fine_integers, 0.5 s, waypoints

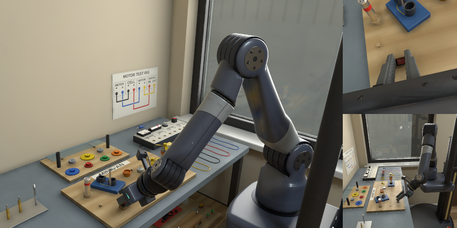R 402 348 49, 72 -2 -70, -2 -100 0, 20. Base. Camera -148 860 586, 57 -75 -33, -78 -62 6
40181,34758,4886,28872,-384,12221,1961,0,0,0

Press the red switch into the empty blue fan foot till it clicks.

41204,34082,8266,29816,1348,12362,0,-9,16,2
